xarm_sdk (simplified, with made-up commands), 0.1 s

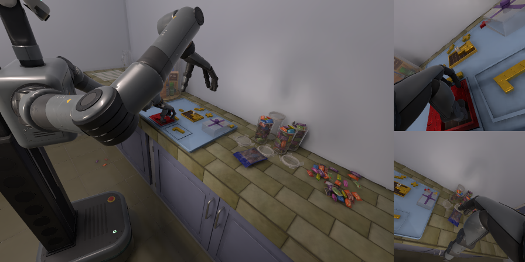R 566 -205 1119, 1 0 -100, 100 0 1, 96, tips 17 -11 123, 29 104 124, 6 105 125, -18 105 121. L 566 158 779, -1 1 -100, -89 -45 0, 17, tips 17 -23 108, 26 -68 109, 6 -45 64, -13 -42 57. Base. Camera 257 -792 1345, 41 74 -54, 90 -44 8
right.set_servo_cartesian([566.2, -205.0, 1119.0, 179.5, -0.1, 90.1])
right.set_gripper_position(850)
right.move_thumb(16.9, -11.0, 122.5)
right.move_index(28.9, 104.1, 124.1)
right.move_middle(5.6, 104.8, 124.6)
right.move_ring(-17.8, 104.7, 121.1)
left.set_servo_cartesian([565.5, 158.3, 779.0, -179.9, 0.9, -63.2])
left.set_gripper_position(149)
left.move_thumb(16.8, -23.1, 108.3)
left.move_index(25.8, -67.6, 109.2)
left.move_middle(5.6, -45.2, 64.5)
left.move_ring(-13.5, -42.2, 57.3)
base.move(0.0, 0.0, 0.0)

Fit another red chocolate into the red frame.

right.set_servo_cartesian([566.4, -204.9, 1119.0, 179.5, -0.1, 90.1])
right.move_thumb(17.0, -11.3, 123.3)
right.move_index(28.9, 104.0, 124.2)
right.move_middle(5.6, 104.3, 125.1)
right.move_ring(-18.0, 104.8, 121.1)
left.set_servo_cartesian([567.8, 157.6, 777.8, -179.9, 0.9, -63.2])
left.set_gripper_position(12)
left.move_thumb(17.8, -30.2, 105.9)
left.move_index(24.9, -58.9, 105.2)
left.move_middle(5.6, -45.2, 64.4)
left.move_ring(-13.4, -42.2, 57.2)
